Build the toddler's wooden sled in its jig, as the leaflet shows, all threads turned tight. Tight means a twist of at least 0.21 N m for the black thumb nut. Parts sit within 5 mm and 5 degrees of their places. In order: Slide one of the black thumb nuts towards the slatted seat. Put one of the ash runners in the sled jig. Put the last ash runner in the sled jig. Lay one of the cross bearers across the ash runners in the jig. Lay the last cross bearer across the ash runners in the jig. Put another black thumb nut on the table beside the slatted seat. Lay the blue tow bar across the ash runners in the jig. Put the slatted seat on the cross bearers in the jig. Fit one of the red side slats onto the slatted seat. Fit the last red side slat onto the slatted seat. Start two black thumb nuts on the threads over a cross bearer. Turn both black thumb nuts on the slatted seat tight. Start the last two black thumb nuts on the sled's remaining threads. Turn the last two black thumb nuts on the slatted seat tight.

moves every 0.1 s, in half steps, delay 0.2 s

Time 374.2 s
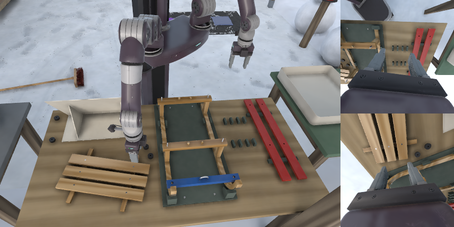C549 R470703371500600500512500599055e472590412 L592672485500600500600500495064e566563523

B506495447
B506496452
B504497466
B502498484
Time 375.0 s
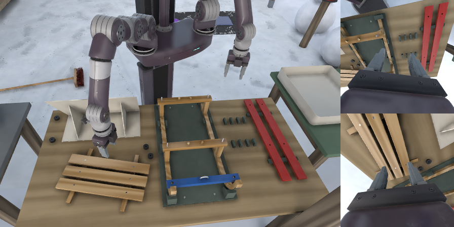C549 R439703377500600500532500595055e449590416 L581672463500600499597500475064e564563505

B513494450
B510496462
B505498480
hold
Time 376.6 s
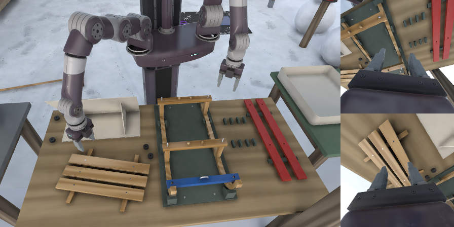C549 R417705382500600500545500589055e434593418 L570672444500600500591500459064e561563490

R535578469499476502500
R536580467497474500500
R536580467497474500500
R534576471497476500500
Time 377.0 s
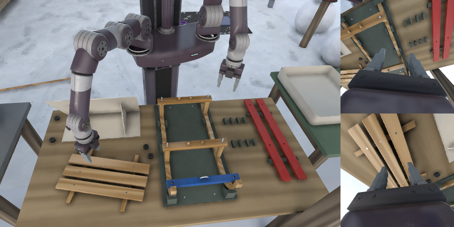C549 R423721375500600501531499595055e438609412 L570672444500600500591500459064e561563490

R530568475498480499500
R525554479498486499500
R516538487499492502500
R507522495499496502500
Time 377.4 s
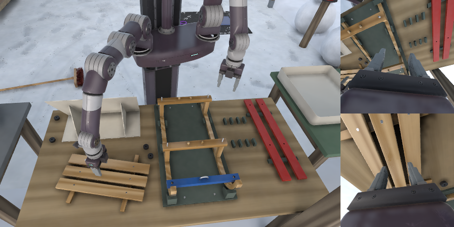C549 R429735369500600501517499599055e442623410 L570672444500600500591500459064e561562490

R503508500
hold
hold
hold
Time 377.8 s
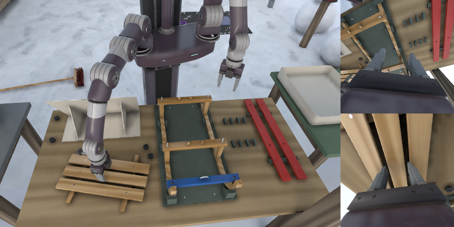C549 R431741367500600501513499599055e444630410 L570672444500600500591500459064e561562490

R500508500
R498518499
R500524500
R500522500497500500500
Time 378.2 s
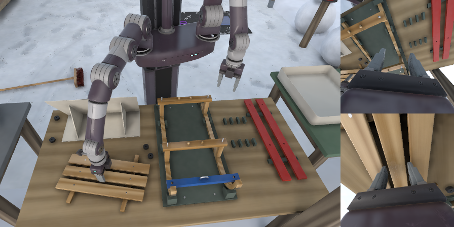C549 R431743367500600501513499599055e444633410 L570672444500600500591500459064e561563490

R500520503
R500516503500500500460
R502510504500500500460
R502502501500500500460
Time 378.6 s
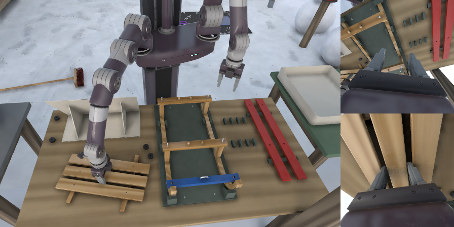C549 R430748367500600500513500599054e444639411 L570672444500600500591500459064e561563490

R502500501498500499490
R502496501497500500490 L504502501
R502476501499500502490 L517516498500498500500
R502450501 L535532497500494500500
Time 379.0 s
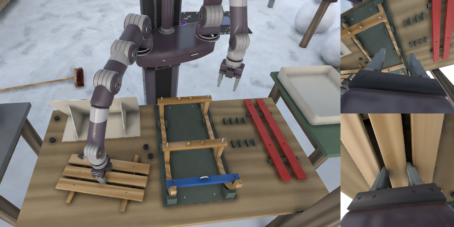C549 R430748366500600500513500599050e444639411 L571672444500600500591500459064e561563489

R500414500 L557552496500490500500
R502388501 L572564493498486499500
R502378501 L577572493498482499500
R502382504501500498500 L579572491498482499500
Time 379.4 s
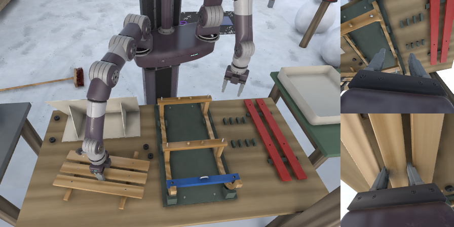C549 R430734366499600499513501599050e443622409 L581683442500600500594500465064e568570482

R500384503 L579574491498482499500
R502384501 L577572490498480499500
R506382502 L578574488498480499500
R511384506 L577574490498480499500
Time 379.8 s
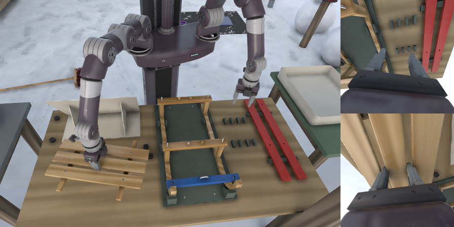C549 R431710367500600500513500599050e444601412 L597699439500600500598501479064e580583474

R518386507 L579574491498480499500
R528390510 L579572491498480499500
R546398513 L580572490497480498500
R563410517 L580574490498480496500
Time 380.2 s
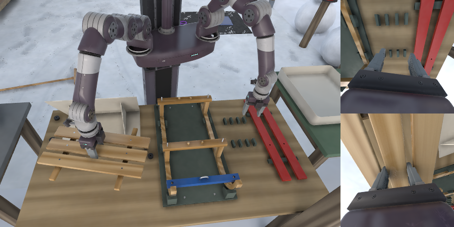C549 R434688368500600500513500599050e448583418 L613715437499600500600501493064e592599469

R584436523500506500500 L577574490500482497500
R598464527500514500500 L574572490498484499500
R606484531501524498500 L569564491498486499500
R606490531501530498500 L556554494498490499500
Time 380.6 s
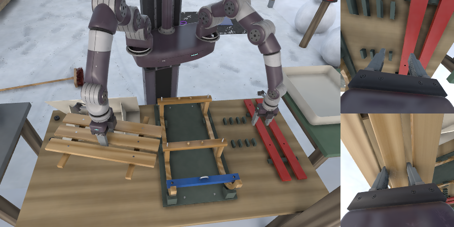C549 R451675372499600499519501598050e458571424 L630731434499600500600501506064e601619468

R607492529498534499500 L537538496498494496500
R606496531500536497500 L518524499498496496500
R606498534500540497500 L506510499498498499500
R605500532500540497500
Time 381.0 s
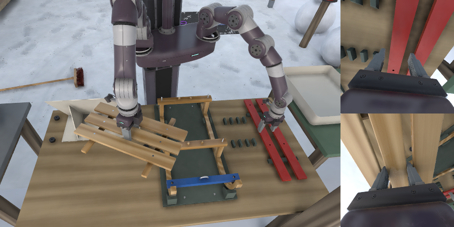C549 R473675378499600500544501590050e470567426 L638740433500600500599500512064e605632468

R605506532501540498500
R602512533501542498500
R596522543498542499500
R586528559498542499500
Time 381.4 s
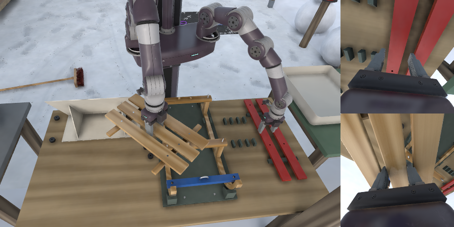C549 R492677384499600500567500574050e479567428 L638740433500600500599500512064e605633468

R575530573500542497500
R569530580501542498500
R562530585501538498500
R559530590501536498500
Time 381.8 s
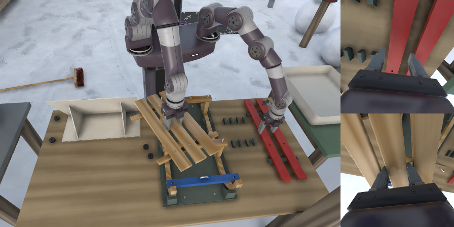C549 R512685398499600499590501544050e494569432 L638740433500600500599500512064e605632468

R554528589501534498500
R551530590501532498500
R550534591501522498500
R548540584503512500500
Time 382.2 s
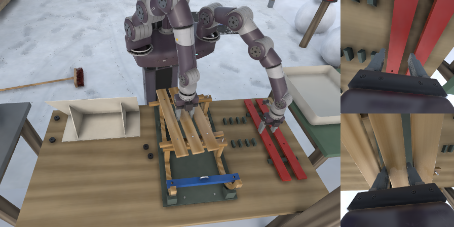C549 R522691414500600499598501521050e503570437 L638740433500600500599500512064e605632468

R533550562503506500500
R517556537
R505546517
R501528506
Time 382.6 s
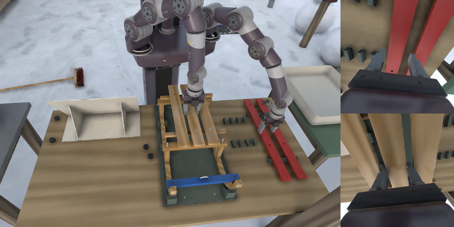C549 R531703430499600500599501511050e517579442 L638740433500600500599500512064e605633468

R499510502
hold
hold
hold
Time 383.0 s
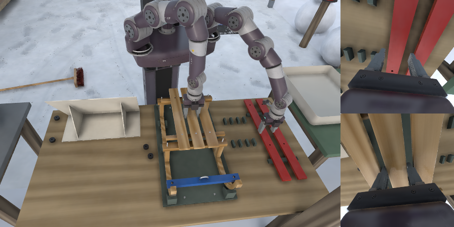C549 R532708430500600500599500512050e519582441 L638740433500600500599500512064e605632468

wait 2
R494496501 L497496500
R494498501 L496496499
R494496501
hold
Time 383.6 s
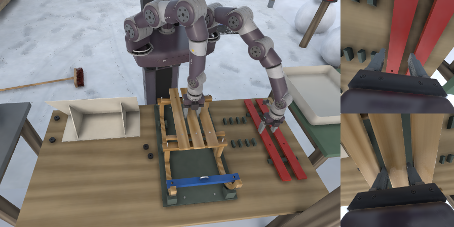C549 R531708430500600500599500512050e519582441 L638740433500600500599500512064e605632468

hold
R499496502
R497498500
R494502501
R493506499
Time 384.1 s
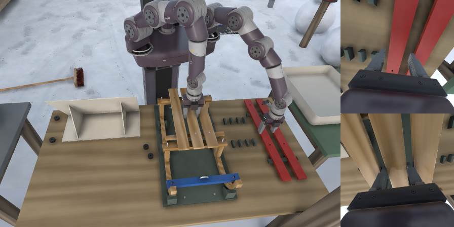C549 R531708430500600500599500512050e519583441 L638740432500600500599500512064e605632468

R494506501
R496506502
R496506502
R497506500
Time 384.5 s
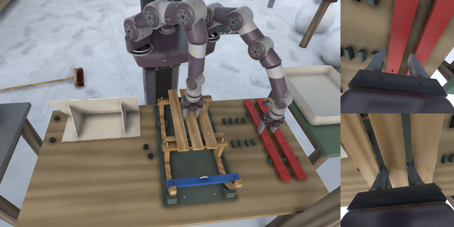C549 R530710430500600500599500512050e519584440 L638740432500600500599500512064e605632468

R499506502
R499508502
R496508502
R496506502
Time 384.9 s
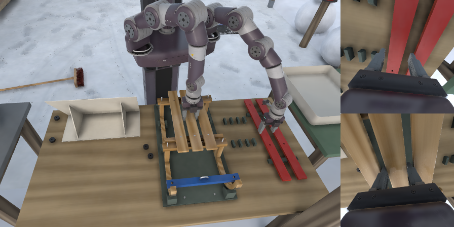C549 R530712430500600500599500512050e520587439 L638740432500600500599500512064e605632468

R496502502
R499500502
hold
hold
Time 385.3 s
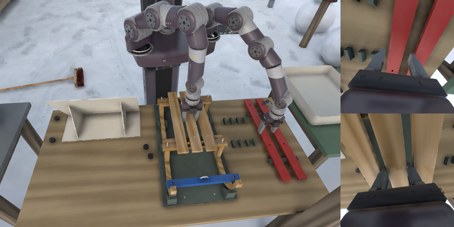C549 R530714430500600500599500512050e521588438 L638740432500600500599500512064e605632468

hold
hold
hold
hold
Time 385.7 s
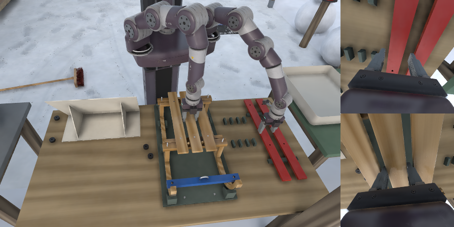C549 R530714430499600500599500512050e521588438 L638740432500600500599500512064e605632468

hold
hold
hold
hold
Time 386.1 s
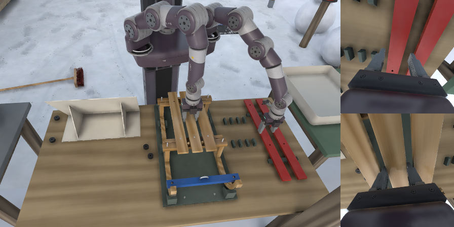C549 R530714430499600500599501512050e521588438 L638740432500600500599500512064e605632468

hold
R499498502500500500510 L494516498
R499498502500500500505 L492534497
L494538498503500500500
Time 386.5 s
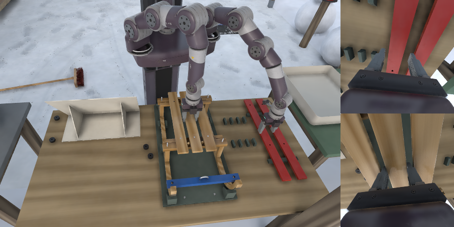C549 R530714430499600500599501512060e521588438 L638741432500600500599500512064e605634468

L498526499
R496500502 L497514500
hold
hold
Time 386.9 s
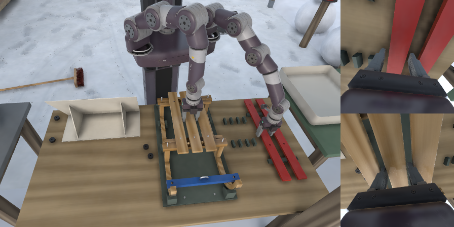C549 R531714430499600500599501512055e521588439 L637748432499600501599500512064e604642468

L499496502498500499460
L499496502500500500460
L499496502500500500460
L497496500500500500490
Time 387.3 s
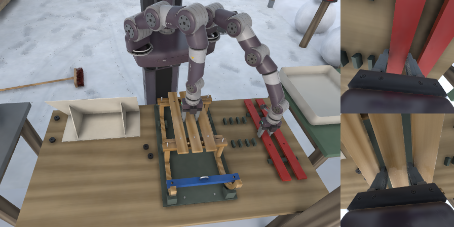C549 R530714430499600500599501512055e521588438 L637748432500600501599500512044e604642468

R497494500 L496492502500500500490
R497474500 L496472502500500500490
R493452502 L497446500
R472434500 L494418501
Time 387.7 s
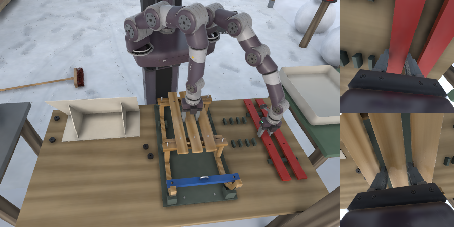C549 R530712430499600500599501512055e520586439 L637746432500600501599500512044e604639468

R447424499501500498497 L484398500
R423434497 L468394498
R406450496500500500500 L450402496
R397458495 L427426493500500500500
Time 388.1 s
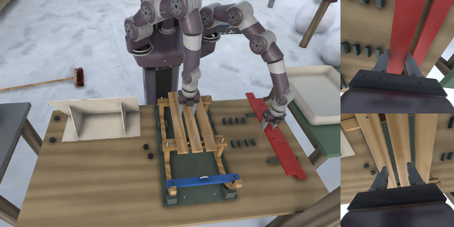C549 R521698429501600500599499512052e509573440 L634728431500600500599500512044e603619467

R396460496 L407450492
R393462496499502502500 L394466492499502502500
R393462496 L391470492
R393462496 L391472492
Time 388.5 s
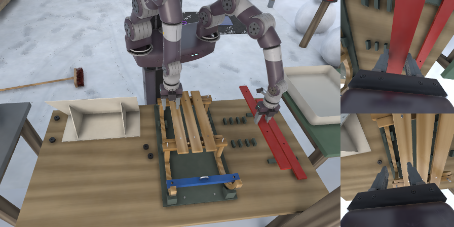C549 R500689428501600500599499511052e493563439 L617716430501600500599499512044e592603466

R396460496 L391472492
R396460496 L391472492
R394462498 L393472494
R394466498 L393472494
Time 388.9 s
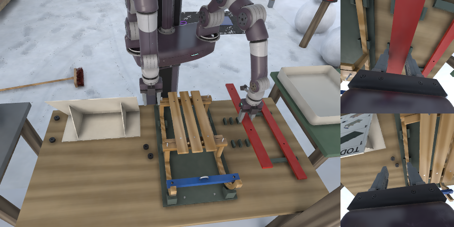C549 R478681427501600499599499511052e475556442 L594711428501600500599499512044e579595464

R403472497 L393472494
R432494499 L393472494
R462516500 L394474492
R482518501 L393478489
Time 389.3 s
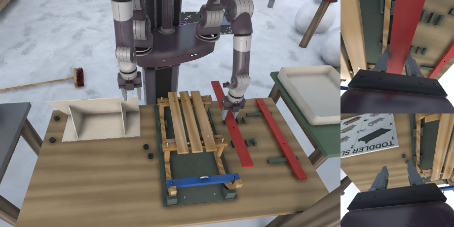C549 R460676426501600499599499511052e461552447 L572705426501600500599499512044e565589463

L390480487
L390482487
L392484485
L390488481
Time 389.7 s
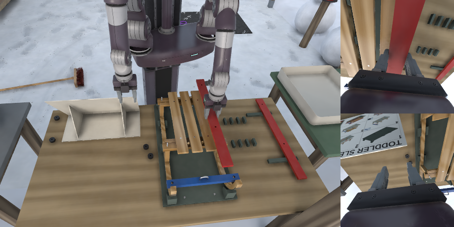C549 R457679426501600500599499511052e460554445 L549701424501600500599499512044e551586463

L392494478
R502498501 L394502472
L397508469498500503500
L397510466
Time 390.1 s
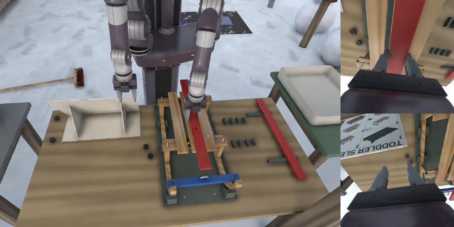C549 R457679426500600500599500511052e460554445 L527700419501600501599499512044e538589461

L397512466
L407514469
L426514474
L450512483
